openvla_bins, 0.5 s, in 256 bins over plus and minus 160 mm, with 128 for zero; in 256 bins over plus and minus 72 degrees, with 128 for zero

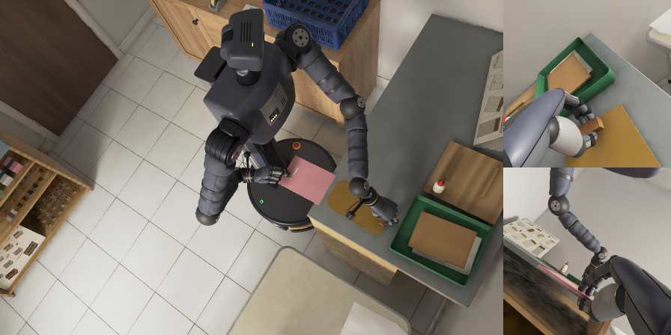R 149 34 1775, 96 22 19, 25 -28 -93, 6, tips 15 36 124, 23 56 125, 7 57 125, -10 43 56, -22 41 51. L 514 202 1592, 29 38 88, -79 -42 44, 15, tips 14 -32 124, 24 -62 125, 6 -63 125, -10 -43 56, -22 -41 51. Base. Camera 2454, -25 -35 -90

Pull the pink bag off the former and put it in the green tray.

133 131 123 128 128 128 0 128 128 128 128 128 128 128 128 128 128 128 128 128 128 128 133 96 98 130 124 129 1 128 128 128 128 128 128 128 128 128 128 128 128 128 128 128 128 128 128
